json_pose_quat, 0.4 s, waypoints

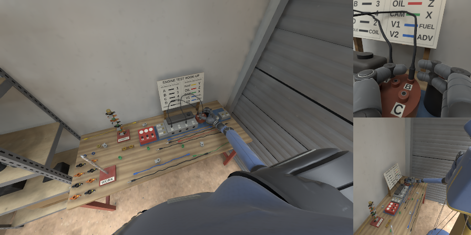R 859 -569 122, 96 26 0, 26 -96 5, 23, tips 0 -23 159, 15 22 160, -15 22 160. Base. Camera 128 -34 1011, 62 -21 -75, -33 -94 0
{"arm": {"position": [0.859, -0.569, 0.122], "rotation": [0.075, -0.699, -0.114, -0.702], "gripper": 0.023, "thumb": [0.000, -0.023, 0.159], "index": [0.015, 0.022, 0.160], "middle": [-0.015, 0.022, 0.160]}, "base": [0.000, 0.000, 0.000]}

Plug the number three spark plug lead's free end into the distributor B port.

{"arm": {"position": [0.859, -0.570, 0.123], "rotation": [0.077, -0.699, -0.114, -0.702], "gripper": 0.025, "thumb": [0.000, -0.024, 0.159], "middle": [-0.015, 0.026, 0.162]}}
